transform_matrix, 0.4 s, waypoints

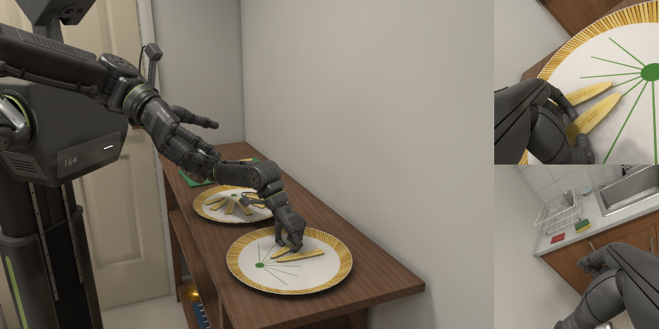R 533 -127 1205, 73 53 -43, 47 -85 -25, 81, tips 13 -10 103, 18 89 104, 3 90 105, -11 90 102, -24 88 86. L 543 196 825, 0 0 -100, -92 39 -1, 11, tips 14 -22 91, 15 -54 92, 5 -38 54, -8 -35 48, -18 -35 44. Base. Camera 851 -660 1379, -41 85 -33, 90 43 -3
right matrix: 0.499 0.467 0.730 0.533 0.021 -0.849 0.529 -0.127 0.866 -0.248 -0.433 1.205; gripper: 0.081; thumb: 0.013 -0.010 0.103; index: 0.018 0.089 0.104; middle: 0.003 0.090 0.105; ring: -0.011 0.090 0.102; little: -0.024 0.088 0.086
left matrix: -0.386 -0.923 0.004 0.543 -0.923 0.386 -0.002 0.196 0.001 -0.005 -1.000 0.825; gripper: 0.011; thumb: 0.014 -0.022 0.091; index: 0.015 -0.054 0.092; middle: 0.005 -0.038 0.054; ring: -0.008 -0.035 0.048; little: -0.018 -0.035 0.044
base: 0.000 0.000 0.000

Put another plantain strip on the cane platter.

right matrix: 0.498 0.467 0.730 0.533 0.021 -0.849 0.528 -0.127 0.867 -0.248 -0.433 1.205
left matrix: -0.386 -0.923 0.005 0.542 -0.923 0.386 -0.002 0.198 0.000 -0.005 -1.000 0.843; gripper: 0.015; thumb: 0.014 -0.019 0.091; index: 0.014 -0.057 0.092; ring: -0.008 -0.034 0.048
